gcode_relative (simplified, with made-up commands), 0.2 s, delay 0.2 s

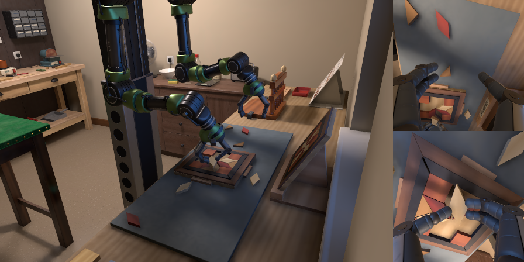R 429 -203 61, -1 -1 -100, -83 -56 2, 21, tips 0 -19 128, 12 19 130, -12 18 130. L 475 120 145, 0 0 -100, 99 11 0, 75, tips 0 47 145, 12 -46 146, -12 -46 147. Base. Camera 841 -1023 581, -46 80 -39, 87 48 -5

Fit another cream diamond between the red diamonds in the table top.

T1 G91 G1 X1.5 Y0.8 Z-3.7 A0.1 B-0.2 C-1.2 S6.1
T2 G91 G1 X0.0 Y0.0 Z0.0 A0.0 B0.0 C0.0 S75.7
